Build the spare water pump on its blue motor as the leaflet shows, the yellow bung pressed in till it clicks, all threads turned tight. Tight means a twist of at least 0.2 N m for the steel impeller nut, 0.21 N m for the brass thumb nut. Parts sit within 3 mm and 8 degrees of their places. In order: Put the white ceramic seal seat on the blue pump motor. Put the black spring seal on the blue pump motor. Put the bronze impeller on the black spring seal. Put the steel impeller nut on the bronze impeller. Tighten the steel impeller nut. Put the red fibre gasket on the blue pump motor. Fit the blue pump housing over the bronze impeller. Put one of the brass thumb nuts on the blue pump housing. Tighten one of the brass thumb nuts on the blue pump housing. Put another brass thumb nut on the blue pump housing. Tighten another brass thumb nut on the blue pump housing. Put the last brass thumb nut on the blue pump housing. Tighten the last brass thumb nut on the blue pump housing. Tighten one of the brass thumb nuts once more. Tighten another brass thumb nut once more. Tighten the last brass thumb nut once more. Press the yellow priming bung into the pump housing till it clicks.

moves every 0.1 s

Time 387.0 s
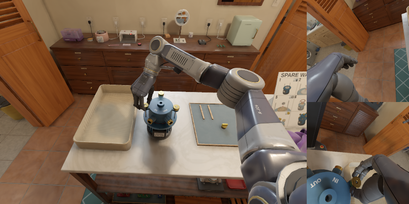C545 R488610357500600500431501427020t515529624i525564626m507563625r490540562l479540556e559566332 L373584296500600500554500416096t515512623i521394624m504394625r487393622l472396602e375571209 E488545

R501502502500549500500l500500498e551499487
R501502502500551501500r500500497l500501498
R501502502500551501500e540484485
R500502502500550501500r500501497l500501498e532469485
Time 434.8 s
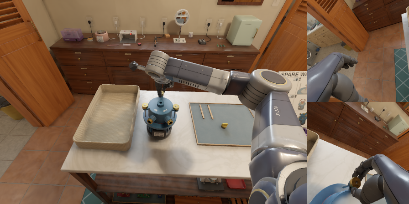C545 R505610378500600500534500594019t512528624i524562626m507562625r490543556l478542551e573565329 L373584296500600500554500416096t515512623i521394624m504394625r487393622l472396602e375571210 E488545

Rt500498500i500502500m500502500
Rt501497500i500503500m500503500
Rt502496500i500504500m500503500
Rt503495500i500507500m500506500r500498503l500499501
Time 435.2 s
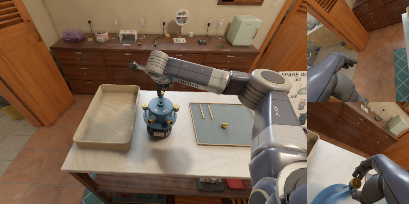C545 R505610378500600500534500594026t512525624i524565626m507566625r490543556l478542551e573565329 L373584296500600500554500416096t515512623i521394624m504394625r487393622l472396602e375571210 E488545

Rt504496501i500505500m500504500r500499503l501498505
Rr500498506l500499504
Rt503499501r500499505l500499502
Rr500500504l500500502
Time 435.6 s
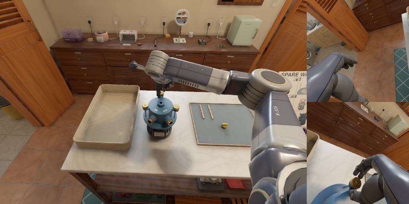C545 R505610378500600500534500594034t515522624i524570626m507570625r490541562l478540555e573565329 L373584296500600500554500416096t515512623i521394624m504394625r487393622l472396602e375571210 E488545

Rr500500502
Rt502500500r500500502
Rl501500502
Rr500500502
R501503501500497500500t501501500
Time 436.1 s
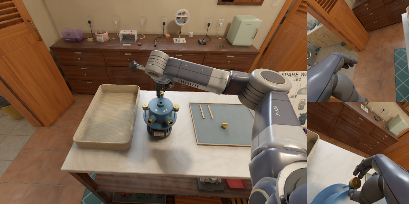C545 R505610378500600500533500594033t516522624i524570626m507570625r490541566l479540558e573565329 L373584297500600500554500416096t515512623i521394624m504394625r487393622l472396602e375571210 E488545

R501503501500482500500l500500501
R501503502499465500500e524499490
R502503502499457500500t499500500
R502503501500455501500t498500500e528503485
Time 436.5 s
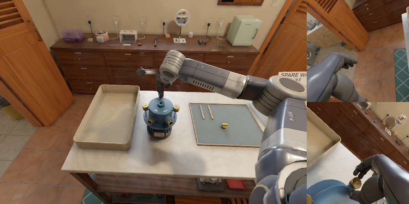C545 R505610378500600499483501598032t518524624i524570626m507570625r490541566l478540559e583567324 L373584297500600500554501416096t515512623i521394624m504394625r487393622l472396602e375571210 E488545

R502503501500455501500t497499500
R502503502501455500500
R501503503501456501500
R501503503500458501500t497499501
